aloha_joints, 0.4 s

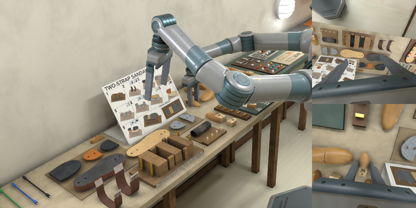R joints 82 18 -88 71 -97 87 -109, 714 -88 2, 0 0 -100, 30 95 0, 41. L joints 115 60 -84 82 -86 108 -157, 623 501 365, 20 0 -98, 0 100 0, 128. Torso joints 621. Base. Camera -21 1701 1001, 42 -78 -46, -89 -44 -8
[2.012, 1.046, -1.464, 1.428, -1.493, 1.893, -2.740, 1.00, 1.428, 0.312, -1.538, 1.244, -1.699, 1.515, -1.905, 0.32, 0.621, 0.000, 0.000, 0.000]

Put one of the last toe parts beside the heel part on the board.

[2.013, 1.046, -1.464, 1.428, -1.492, 1.893, -2.740, 1.00, 1.445, 0.312, -1.532, 1.249, -1.687, 1.534, -1.902, 0.24, 0.622, 0.000, 0.000, 0.000]
